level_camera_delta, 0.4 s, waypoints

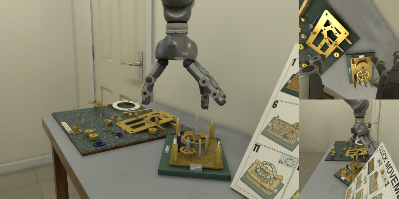R 72 156 686, 0 100 1, 95 0 -30, 144, tips 0 -85 177, 30 124 157, 0 82 179, -30 125 157. Base. Camera 267, 0 22 97, 100 -1 0

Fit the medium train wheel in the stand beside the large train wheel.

R455493497500502500471t500513500i500500500m500483500
